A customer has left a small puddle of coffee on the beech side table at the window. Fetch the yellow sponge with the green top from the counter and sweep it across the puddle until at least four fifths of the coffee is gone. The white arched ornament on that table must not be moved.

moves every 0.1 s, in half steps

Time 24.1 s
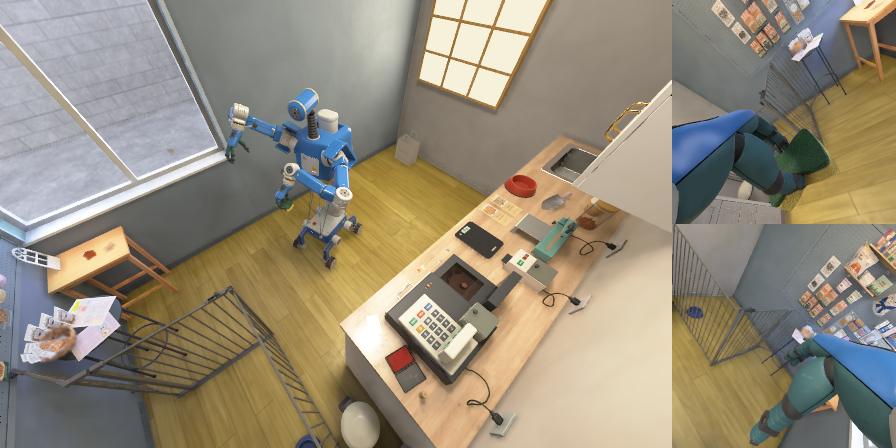C552 R363698527501600498444499417096t515488623i521606624m504606625e342688615 L414762497498600497557503582033t515483625i521435626m504434627e502739485

R518540460491496495500e485534469
R520546455491494493500e482540468
R525552452487494490500e483548466
R529556451486492487500e481558465
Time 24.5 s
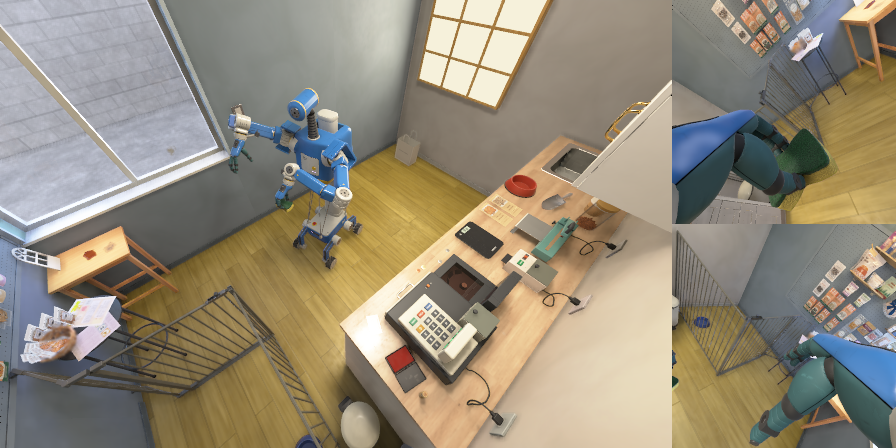C552 R367708518506599492447496415096t515488623i521606624m504606625e338696609 L414762497498600497557503582033t515483625i521435626m504434627e502739485

R533558451485492485500e481564465
R536560452483492481500e481572465
R541560454482492477500e481582467
R543558458478492474500e483592470
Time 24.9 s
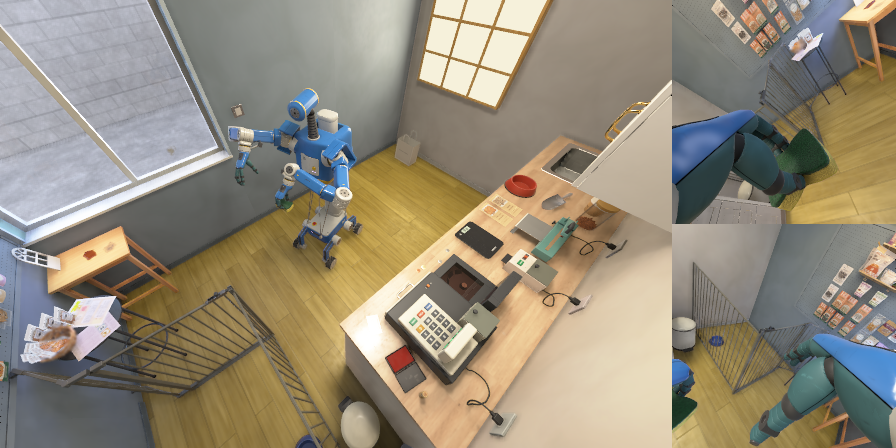C552 R375720507520596481452493413096t515488623i521606624m504606625e335710602 L414762497498600497557503582033t515483625i521435626m504434627e502739485

R545554463477492471500e485600476
R544548470475494467500e487610484
R542542476473496462500e493616488
R535534481471498458500e498622496
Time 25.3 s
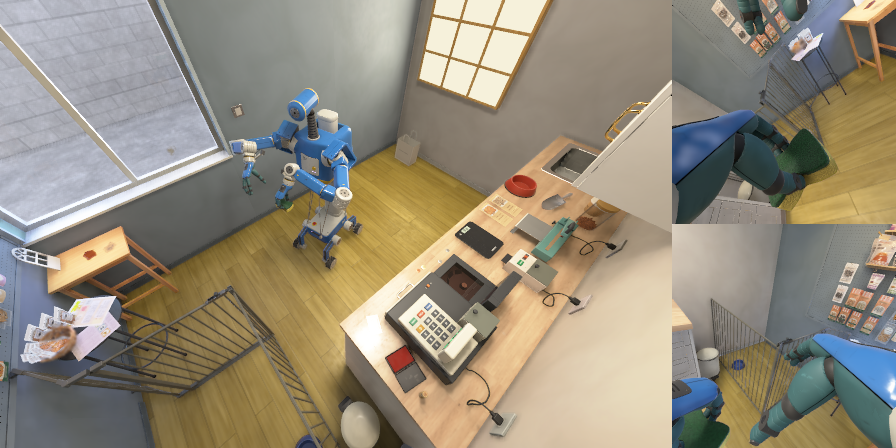C552 R384730499542585467453489412096t515488623i521606624m504606625e332731598 L414762497498600497557503582033t515483625i521435626m504434627e502739485

R528526488470500456500e503626507
R516522496471504453500e511628515
R500538500477508451500e518630527
R480584500496512450500e524628540
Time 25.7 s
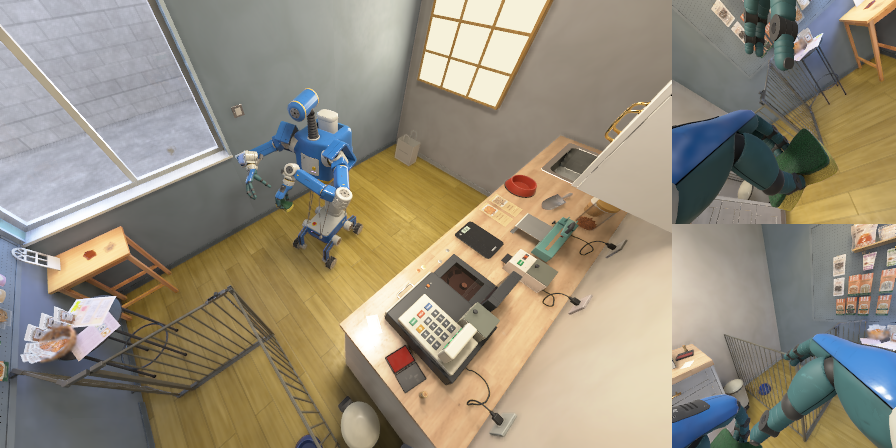C552 R388736497564559451447488416096t515488623i521606624m504606625e334757601 L414762497498600498557503582033t515483625i521435626m504434627e502739485

R465662500525516446500e528620555
R454754509556518442500
R446828542581520440500
R440856584593524437500
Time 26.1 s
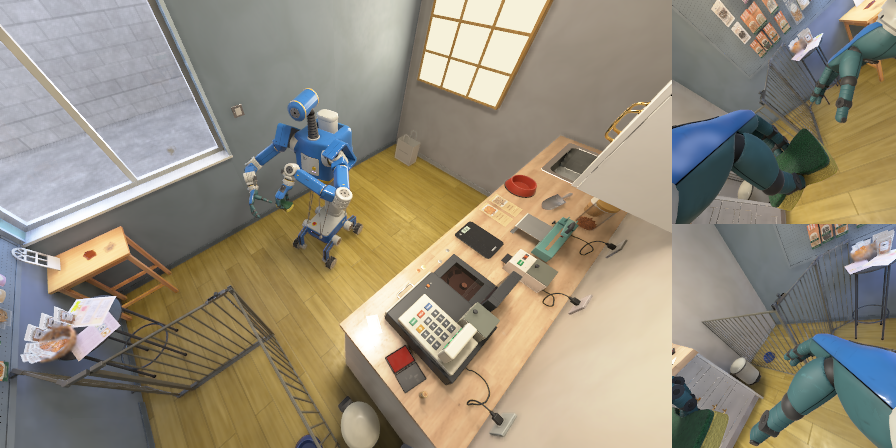C552 R380782499579545459442537428096t515488623i521606624m504606625e340779615 L414762497498600498557503582033t515483625i521435626m504434627e502739485

R443838611584528438500
R456786601557532445500
R477736575528536460500e577586554
R498710557513540470500e602596541
